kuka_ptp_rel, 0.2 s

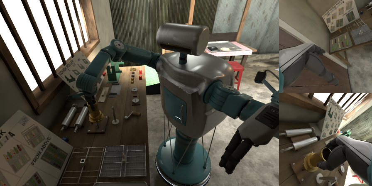R joints 132 5 -123 65 108 -110 144, 582 -160 153, -2 -1 -100, -14 -99 1, 43, tips 16 17 124, 21 75 126, 4 73 125. L joints -59 83 135 119 104 -109 25, 328 441 306, 0 0 -100, -100 0 0, 96, tips 15 12 123, 21 -106 124, 4 -106 125. Torso joints 182. Base. Camera 631 523 642, -36 -74 -56, -88 47 -6

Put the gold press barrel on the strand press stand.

R: PTP_REL {A1 -1.78, A2 -4.54, A3 -5.33, A4 -11.64, A5 9.03, A6 -3.88, A7 6.34}
R: GRIP(27.5)
L: PTP_REL {A1 0.03, A2 -0.07, A3 0.02, A4 0.03, A5 0.05, A6 0.00, A7 -0.02}
